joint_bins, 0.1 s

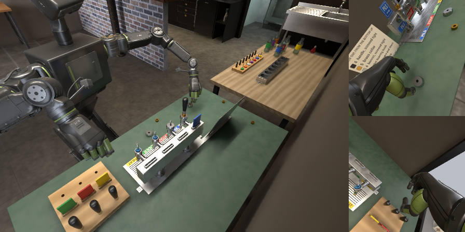R joints 95 64 -69 114 -106 88 -131, 480 -280 1138, 1 1 -100, 100 -2 1, 15, tips 17 26 106, 17 68 108, 6 43 74, -10 41 66, -22 39 59. L joints 92 73 -119 76 138 -45 -73, 474 440 873, 0 0 -100, -63 77 0, 54, tips 15 -13 124, 24 -81 125, 6 -81 125, -10 -40 66, -21 -39 59. Torso joints 441. Base. Camera 817 -446 1590, -34 64 -69, 87 49 3

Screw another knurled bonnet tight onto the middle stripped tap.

128 128 128 128 128 128 128 41 128 128 128 128 128 128 128 128 128 128 128 128 128 128 128 122 127 129 126 131 131 124 143 128 128 128 128 128 128 128 128 128 128 128 128 128 128 128 128 128 128 128
